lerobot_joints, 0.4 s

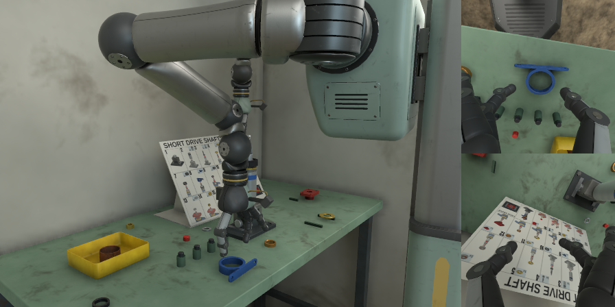R joints 125 47 -133 99 -70 20 30, 543 -337 267, 1 0 -100, -30 95 0, 70, tips 0 -45 144, 23 102 129, 0 43 145, -23 103 129. L joints 92 18 -125 127 -60 -18 99, 313 89 69, -1 0 -100, 9 100 -1, 74, tips 0 47 145, 23 -103 129, 0 -45 147, -23 -100 132. Torso joints 751. Base. Camera -104 810 423, 51 -85 -16, -86 -51 0
{"right_j1.pos": 124.6, "right_j2.pos": 46.7, "right_j3.pos": -132.6, "right_j4.pos": 99.5, "right_j5.pos": -69.8, "right_j6.pos": 19.6, "right_j7.pos": 30.4, "right_grip.pos": 55, "right_thumb_x.pos": 0.0, "right_thumb_y.pos": -44.9, "right_thumb_z.pos": 144.1, "right_index_x.pos": 23.0, "right_index_y.pos": 102.5, "right_index_z.pos": 129.0, "right_middle_x.pos": 0.0, "right_middle_y.pos": 42.7, "right_middle_z.pos": 145.5, "right_ring_x.pos": -23.0, "right_ring_y.pos": 102.6, "right_ring_z.pos": 128.8, "left_j1.pos": 91.9, "left_j2.pos": 17.9, "left_j3.pos": -125.3, "left_j4.pos": 127.3, "left_j5.pos": -59.7, "left_j6.pos": -18.4, "left_j7.pos": 98.7, "left_grip.pos": 59, "left_thumb_x.pos": 0.0, "left_thumb_y.pos": 46.8, "left_thumb_z.pos": 144.7, "left_index_x.pos": 23.0, "left_index_y.pos": -102.5, "left_index_z.pos": 129.0, "left_middle_x.pos": 0.0, "left_middle_y.pos": -45.3, "left_middle_z.pos": 146.9, "left_ring_x.pos": -23.0, "left_ring_y.pos": -99.7, "left_ring_z.pos": 131.8, "t1.pos": 751.3, "forward.pos": 0.0, "left.pos": 0.0, "turn_left.pos": 0.0}

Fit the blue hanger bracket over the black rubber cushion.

{"right_j1.pos": 124.6, "right_j2.pos": 46.7, "right_j3.pos": -132.6, "right_j4.pos": 99.5, "right_j5.pos": -69.8, "right_j6.pos": 19.6, "right_j7.pos": 30.4, "right_grip.pos": 56, "right_thumb_x.pos": 0.0, "right_thumb_y.pos": -45.2, "right_thumb_z.pos": 144.0, "right_index_x.pos": 23.0, "right_index_y.pos": 102.6, "right_index_z.pos": 128.9, "right_middle_x.pos": 0.0, "right_middle_y.pos": 42.8, "right_middle_z.pos": 145.4, "right_ring_x.pos": -23.0, "right_ring_y.pos": 101.9, "right_ring_z.pos": 129.3, "left_j1.pos": 87.8, "left_j2.pos": 18.1, "left_j3.pos": -127.4, "left_j4.pos": 122.6, "left_j5.pos": -57.2, "left_j6.pos": -21.0, "left_j7.pos": 93.9, "left_grip.pos": 59, "left_thumb_x.pos": 0.0, "left_thumb_y.pos": 47.2, "left_thumb_z.pos": 144.7, "left_index_x.pos": 23.0, "left_index_y.pos": -102.7, "left_index_z.pos": 128.9, "left_middle_x.pos": 0.0, "left_middle_y.pos": -45.8, "left_middle_z.pos": 146.8, "left_ring_x.pos": -23.0, "left_ring_y.pos": -102.9, "left_ring_z.pos": 128.7, "t1.pos": 751.3, "forward.pos": 0.0, "left.pos": 0.1, "turn_left.pos": 0.0}
